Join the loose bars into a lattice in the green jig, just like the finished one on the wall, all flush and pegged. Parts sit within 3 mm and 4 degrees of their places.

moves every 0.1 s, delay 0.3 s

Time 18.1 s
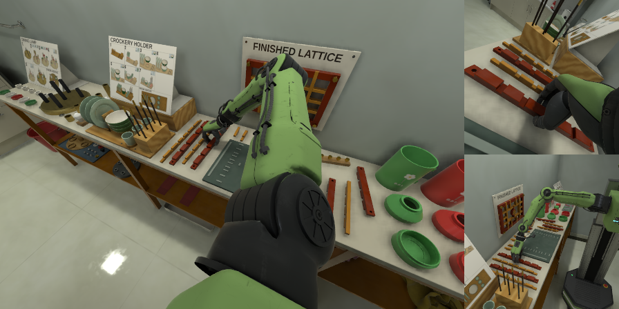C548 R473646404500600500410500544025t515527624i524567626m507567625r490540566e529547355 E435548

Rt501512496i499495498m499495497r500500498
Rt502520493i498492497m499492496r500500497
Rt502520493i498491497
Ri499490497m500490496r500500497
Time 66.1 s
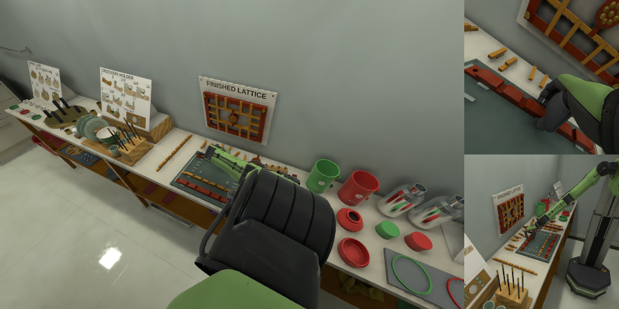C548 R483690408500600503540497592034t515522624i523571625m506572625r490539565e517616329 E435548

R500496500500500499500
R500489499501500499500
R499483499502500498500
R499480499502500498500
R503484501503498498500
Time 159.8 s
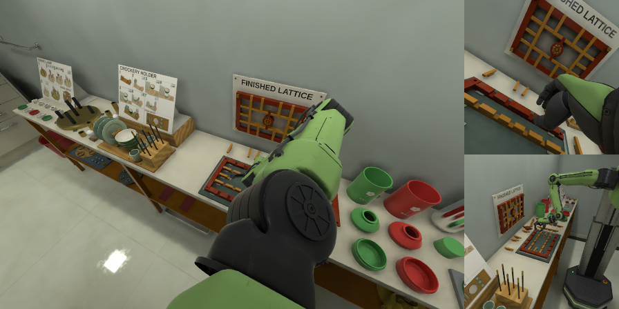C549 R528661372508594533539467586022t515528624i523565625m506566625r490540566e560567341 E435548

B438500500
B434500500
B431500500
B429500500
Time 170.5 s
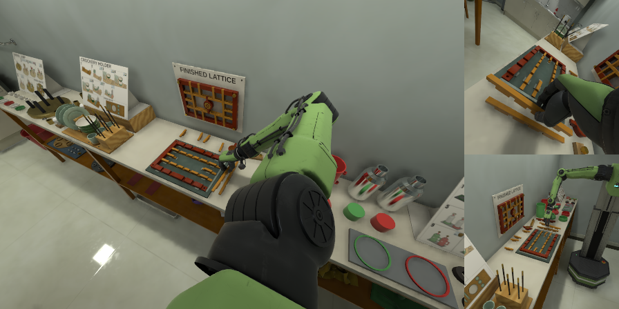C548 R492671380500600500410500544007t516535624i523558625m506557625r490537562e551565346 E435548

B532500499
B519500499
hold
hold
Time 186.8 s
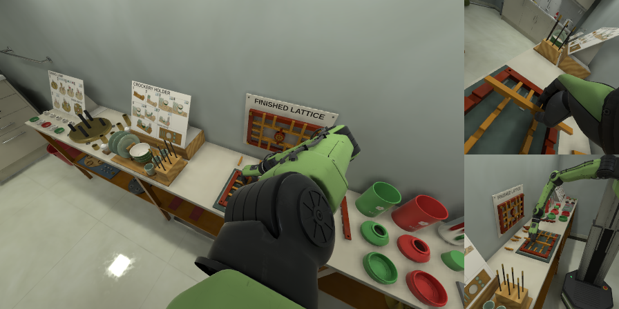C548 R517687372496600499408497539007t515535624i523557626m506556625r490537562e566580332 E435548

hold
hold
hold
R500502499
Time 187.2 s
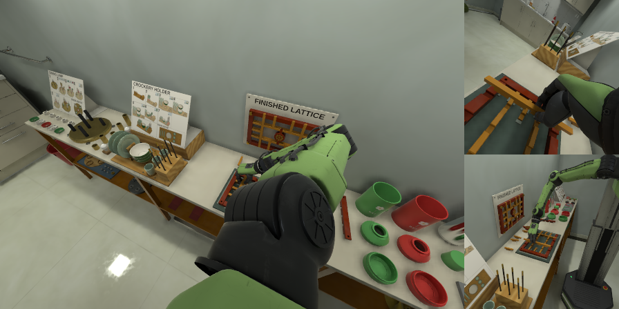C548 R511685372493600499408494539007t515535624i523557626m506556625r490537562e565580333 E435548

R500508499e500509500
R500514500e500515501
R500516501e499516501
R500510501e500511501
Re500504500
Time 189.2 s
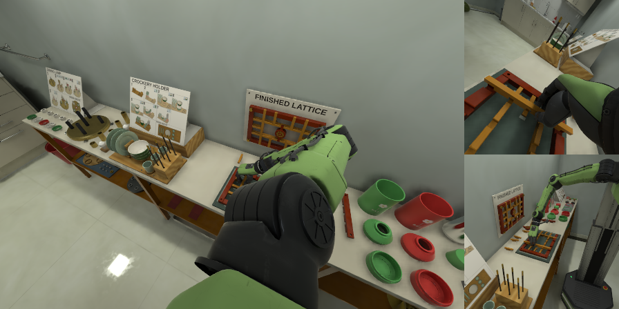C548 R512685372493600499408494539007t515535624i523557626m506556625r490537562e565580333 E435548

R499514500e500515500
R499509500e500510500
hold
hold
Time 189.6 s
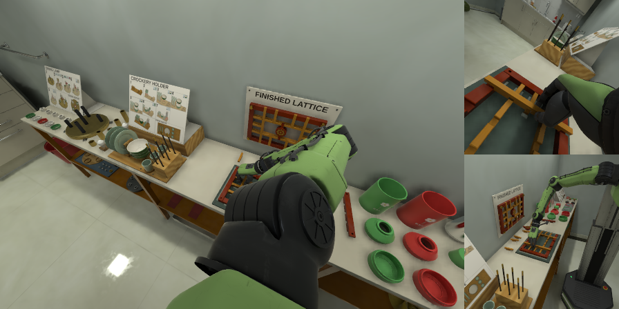C548 R512685372493600499408494539007t515535624i523557626m506556625r490537562e565579333 E435548

hold
R500502499
R500505500e500505500
R500506500e500507500
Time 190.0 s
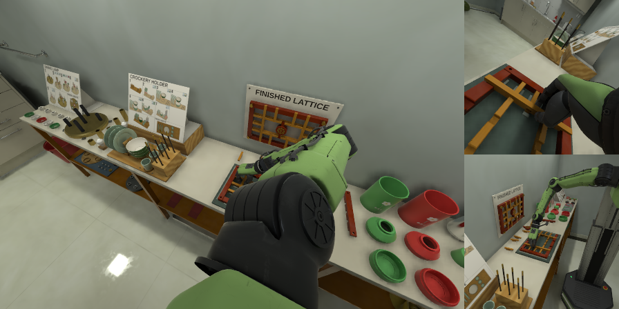C548 R512685372493600499408494539007t515535624i523557626m506556625r490537562e565580333 E435548

Re500504500
hold
hold
Rt502517494r500498502
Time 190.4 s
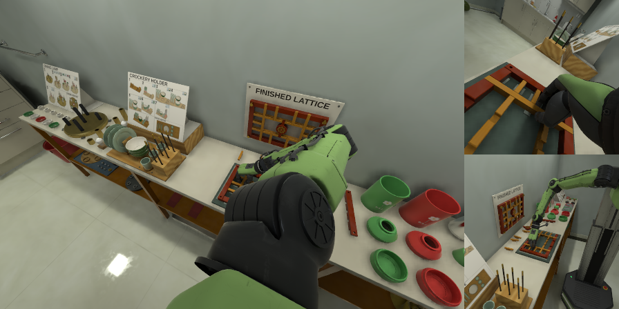C548 R512685372493600499408494539007t515535624i523557626m506556625r490537562e565580333 E435548

Rt501508497i499496498m500496498r500499501
Rt500499500i500501500m500501500r500501499
Rt500498500i500502500m500502500
R500499500499499500500t500498500i500503500m500503500r500501499
R500493500496498499500t500497500i500504500m500504500
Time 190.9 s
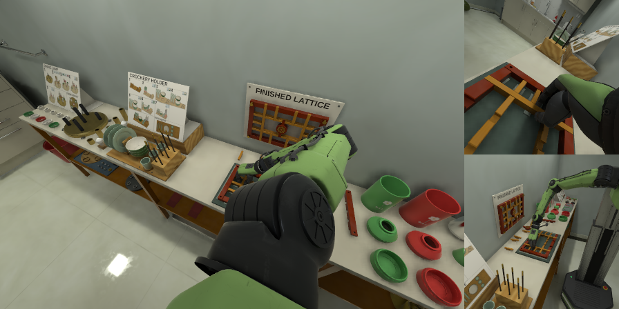C548 R512685372493600499408494539007t515535624i523557626m506557625r490536564e565580333 E435548

R500486501493497499500t500492500i500510500m500509500r500501502
R499482501490496499500t500490501i500512500m500511501r500502503
R502482502490496500500r500502503
R513489502493497501500m500505500
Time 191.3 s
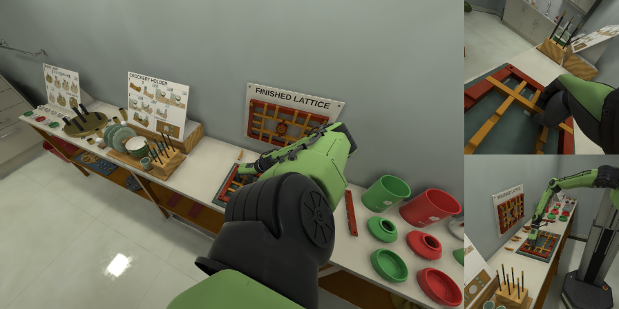C548 R512684372493600496407495538013t515532624i523560626m506560625r490537562e564578334 E435548

R528497502497498501500r500501501
R546503501499498502500
R559504498499497502500
R564503493500497502500
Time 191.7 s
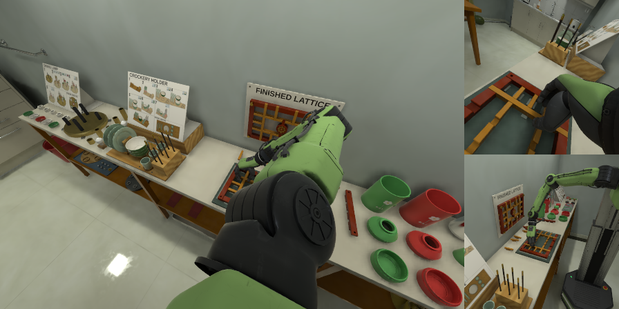C548 R514678373494598483406500533034t515522625i523572626m506571626r490539565e560571340 E435548

R564501489
R563499484501498500500
R562498479501498500500
R561497476501498501500
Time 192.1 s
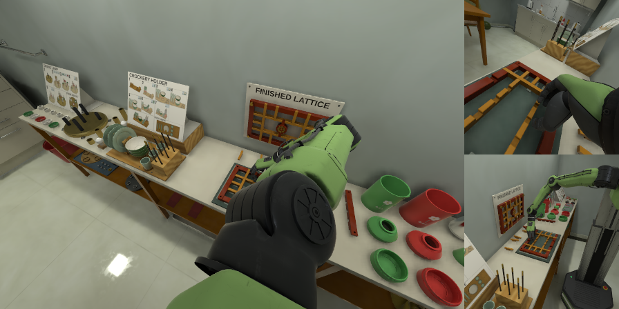C548 R536679372492598482404497529035t515522625i523572626m506572625r490540566e565575334 E435548

R559495474502499502500
R558493472503499501500
R554492470504500500500
R540492476503500500500
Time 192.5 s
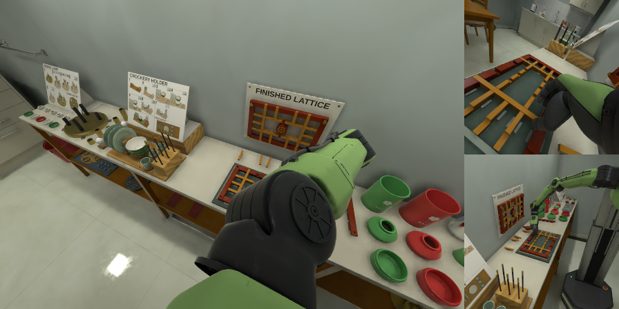C548 R563678364491598483404496527035t515522625i523572626m506572625r490540566e572580326 E435548

R524494484502500500500
R510497493
hold
hold
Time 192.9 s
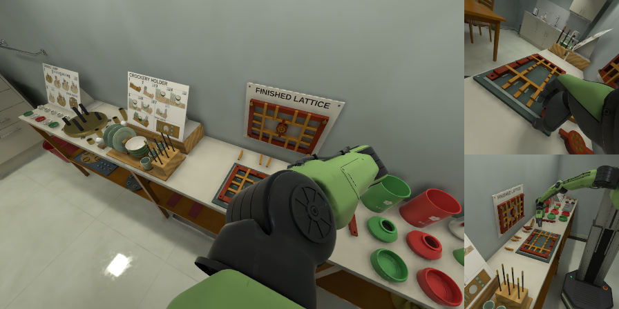C548 R585675353489599488404493526035t515522625i523572626m506572625r490540566e577584317 E435548

B499500500
B492500500
B480500500
B465500500
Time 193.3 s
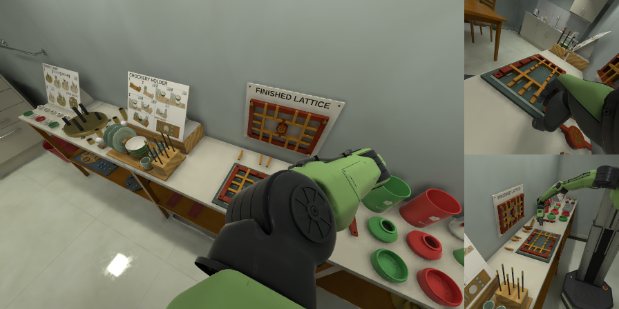C548 R587674351489599489404492525035t515522625i523572626m506572625r490540566e577585315 E435548

B452500501
B443500501
B439500501
B439500501
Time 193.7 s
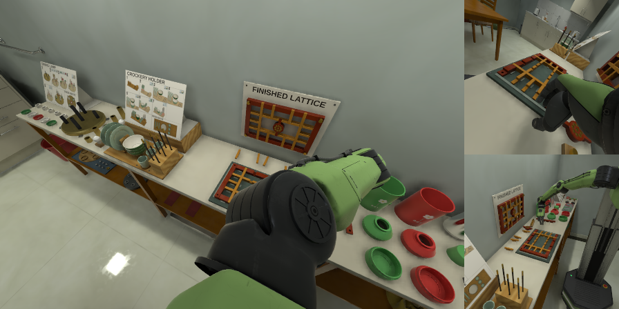C549 R588674351490599488404493526035t515522625i523572626m506572625r490540566e579585315 E435548

R499500500 B443500501
B450500501
B461500501
B475500500
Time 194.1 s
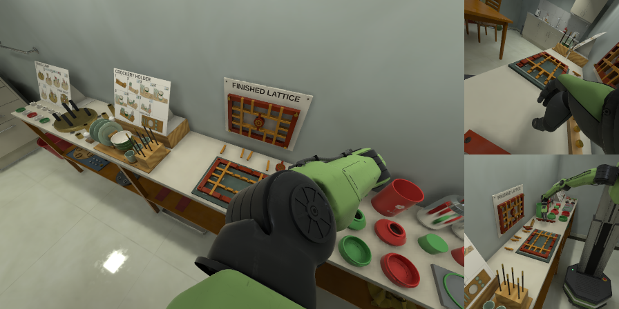C548 R587674352489599489404493525035t515522625i523572626m506572625r490540566e577585316 E435548

hold
hold
hold
hold
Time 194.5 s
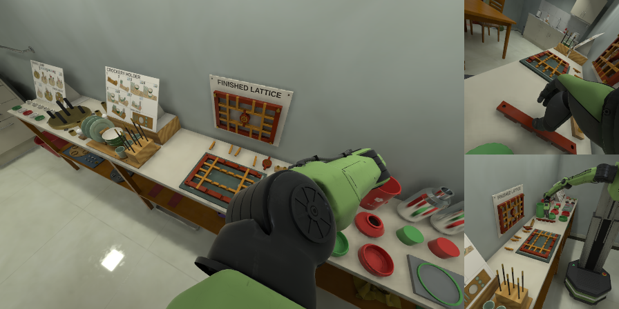C548 R587675352489599489404492526035t515522625i523572626m506572625r490540566e576585316 E435548

hold
hold
hold
hold
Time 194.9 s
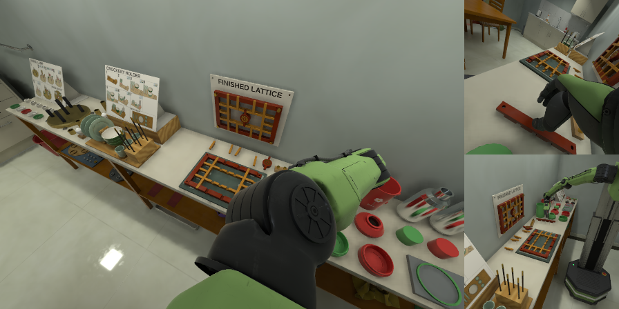C548 R588674351490599489404493526035t515522625i523572626m506572625r490540566e578585315 E435548

R501504499500503499500
R504510498501505498500
R503515497503504497500
R501518499504501495500
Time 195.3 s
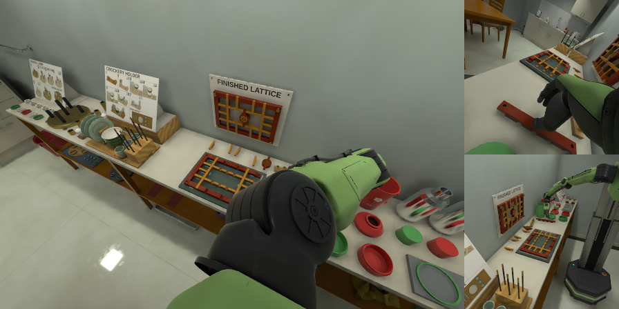C548 R587674351490599489404493526035t515522625i523572626m506572625r490540566e578585315 E435548

R499518499504500495500
R499517499504500495500
R499515499504501496500
R500512500504501497500
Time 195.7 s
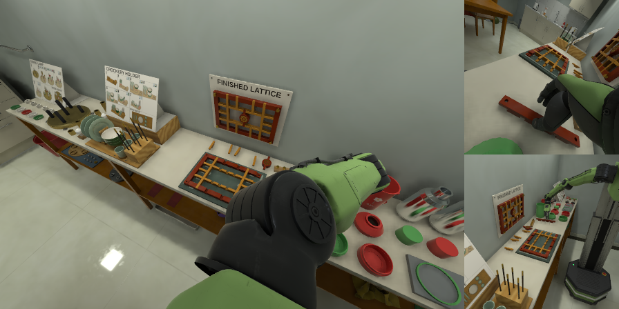C548 R588680351493599492405496530035t515522625i523572626m506572625r490540566e578587314 E435548

R500508500
R499505499502500499500
hold
R500500500
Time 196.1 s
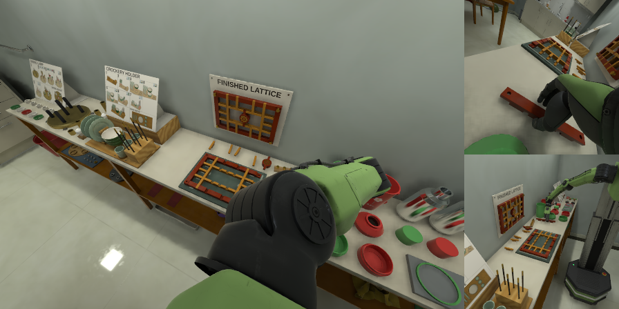C548 R588686351499600498405500531035t515522625i523572626m506572625r490540566e578588312 E435548

hold
hold
hold
Rt500506500i501494500m500495500
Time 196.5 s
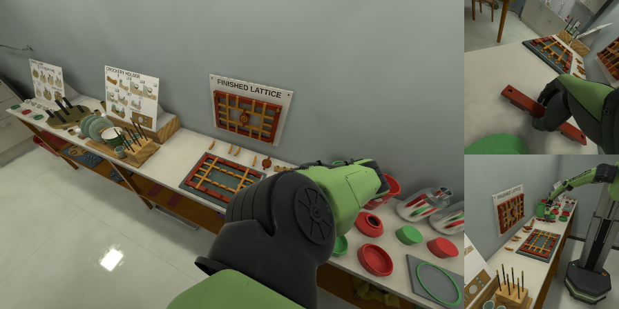C548 R588688351500600500405500531035t515522625i523572626m506572625r490540566e578589311 E435548

hold
Rt500506500i500494500m500495500
Rt500505500i500494500m500495500
Rt500505500i500494500m500495500
Rt500500499i500499500m500495500
Rt500508498i499496499m500498499
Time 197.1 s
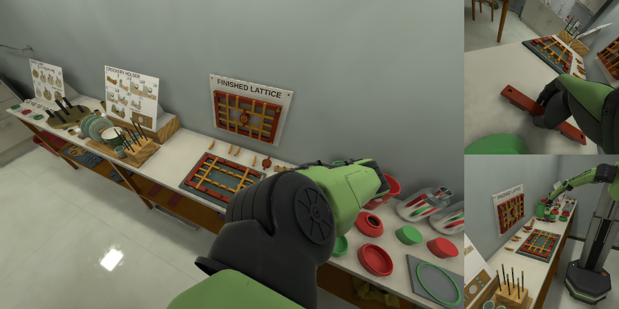C548 R588688351500600500405500531024t515527625i524566626m506567625r490540566e578589311 E435548

Rt501516495i498493497m500495497r500500497
Rt502523493i498490497m499493496
Rt502521493m499492496r500500497
Ri499489497m499491497r500500497
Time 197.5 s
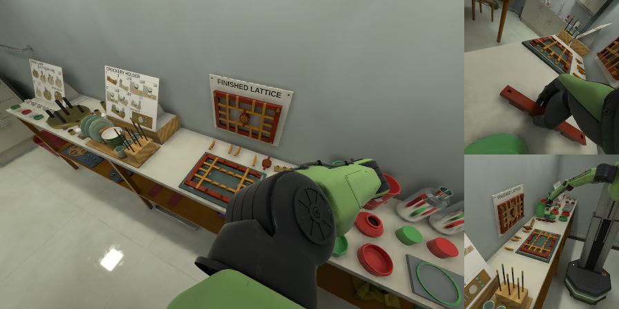C548 R588688351500600500405500531021t515528625i524564626m506564626r490540566e578589311 E435548

hold
Rr500500497
hold
Rm500491496r500501497
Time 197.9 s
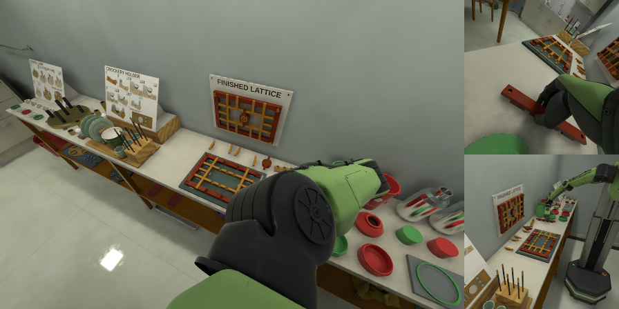C548 R588688351500600500405500531019t515530624i523564626m506564625r490540562e578589311 E435548

Rr500498502
Rr500499502
Rr500499502
Rr500498502
hold
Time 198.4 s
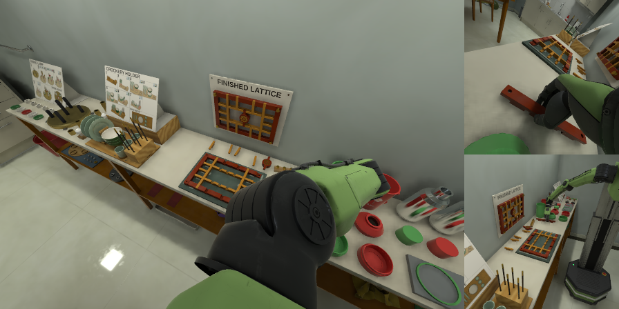C548 R588688351500600499405500531019t515530624i524564626m506564625r490539560e578589311 E435548

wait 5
R500498500
R500492500e500492500
R500483500e500483500
R499476499e500476500
R499471498e501474501
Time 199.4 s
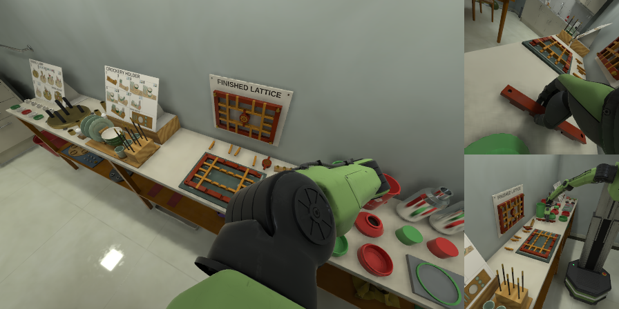C548 R588687351500600499405500531019t515530624i524564626m506564625r490537562e578589311 E435548

R499470499e501474502
R500474499e500476501
R499475499e500476500
R499476499e500477500
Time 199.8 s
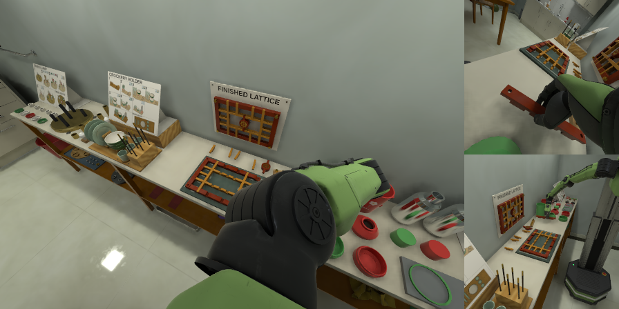C548 R588687351499600499405500530019t515530624i524564626m506564625r490537562e578590312 E435548

R499480499e500479499
R499488499e500486498
hold
hold
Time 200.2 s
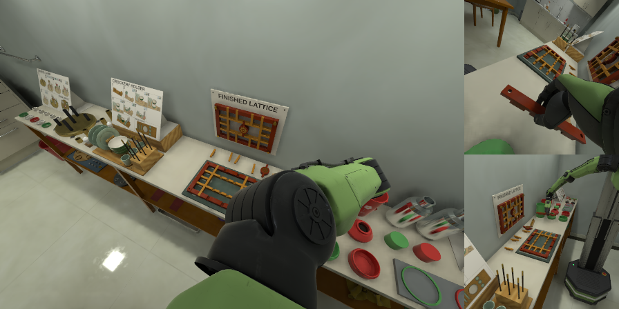C548 R588687351499600499405500530019t515530624i524564626m506564625r490537562e578590312 E435548

hold
hold
hold
R486504503499499500500
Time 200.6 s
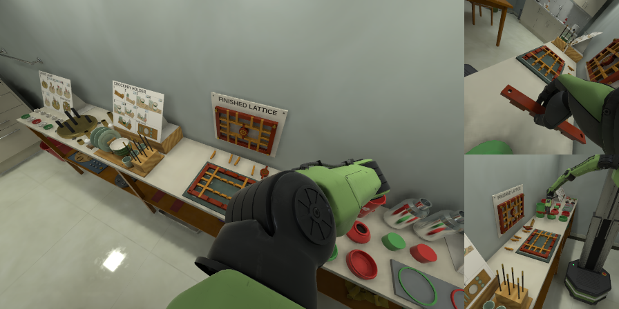C548 R588688351500600500405500531019t515530624i524564626m506564625r490537562e578589311 E435548

R470509507498499501500
R454514509
R443516508498500501500
R436514508498501501500
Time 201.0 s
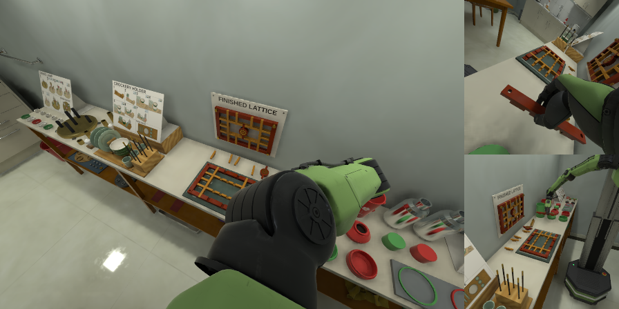C548 R584689352500600499405500530019t515530624i524564626m506564625r490537562e578589312 E435548

R434511507
R434506506500501500500
R434502504501501500500
R434503502502503500500
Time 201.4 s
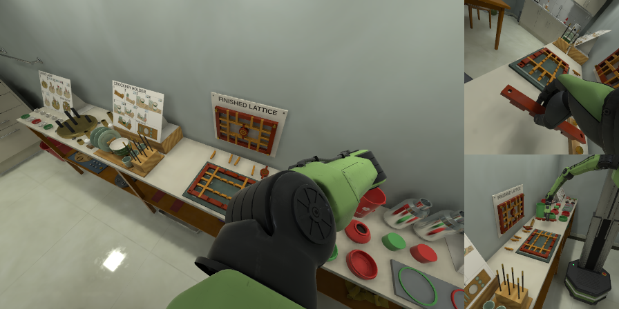C548 R560695355498600496405500531018t515530624i524564626m506564625r490537562e576586316 E435548

R438505499504507501500
R454507498503508502500
R471507499503507502500
R485506500502505502500
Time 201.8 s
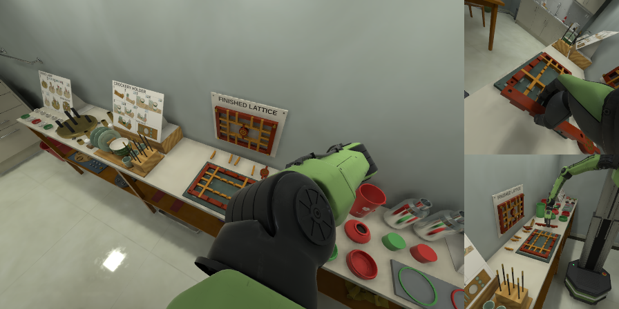C548 R533697356499600498406499534018t515530624i524564626m506564625r490537562e573585321 E435548

R492503500
hold
R499501500
hold
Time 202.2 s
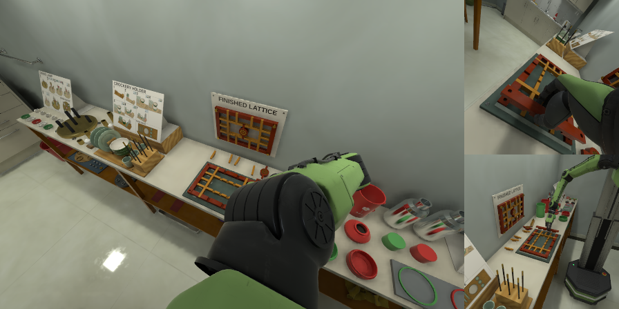C548 R521699356496600502410496543018t515530624i524564626m506564625r490537562e572591318 E435548

R500500500
hold
hold
hold
